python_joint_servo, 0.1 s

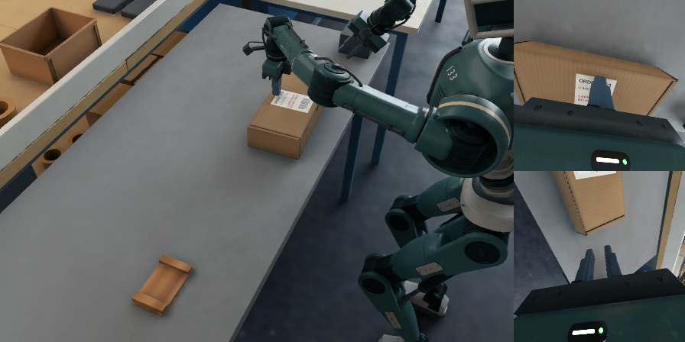R joints 118 49 -107 132 -110 74 -8, 441 -151 176, 58 5 -81, 81 7 58, 20. L joints 97 1 -104 47 105 -85 49, 585 19 96, 0 0 -100, 8 -100 0, 0. Torso joints 363. Base. Camera 41 1148 1046, 33 -61 -72, -88 -47 -1
right.servo_j([2.051, 0.853, -1.867, 2.305, -1.915, 1.292, -0.132])
right.gripper.move(0.020)
left.servo_j([1.702, 0.021, -1.810, 0.826, 1.827, -1.486, 0.854])
left.gripper.move(0.000)
torso.move(0.363)
base.move(0.000, 0.000, 0.000)

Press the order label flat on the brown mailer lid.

right.servo_j([2.051, 0.852, -1.867, 2.305, -1.916, 1.293, -0.131])
left.servo_j([1.702, 0.023, -1.809, 0.827, 1.828, -1.485, 0.854])
